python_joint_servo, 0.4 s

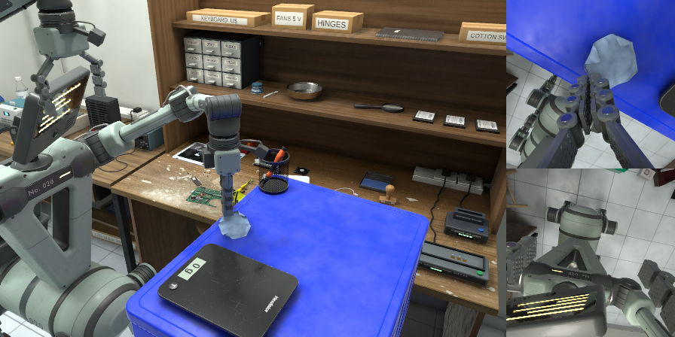R joints 169 11 -118 68 -16 115 -126, 333 -24 559, 0 0 -100, 0 -100 0, 116. L joints 120 17 -98 59 -66 105 85, 624 86 323, 0 0 -100, 66 -75 0, 1. Torso joints 295. Camera 1027 -558 838, -41 78 -48, 89 46 0
right.servo_j([2.953, 0.190, -2.066, 1.192, -0.283, 2.009, -2.196])
right.gripper.move(0.116)
left.servo_j([2.089, 0.292, -1.705, 1.027, -1.151, 1.840, 1.485])
left.gripper.move(0.001)
torso.move(0.295)

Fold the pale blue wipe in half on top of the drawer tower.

right.servo_j([2.953, 0.191, -2.066, 1.194, -0.283, 2.008, -2.195])
left.servo_j([2.068, 0.300, -1.713, 1.054, -1.161, 1.816, 1.495])
left.gripper.move(0.020)
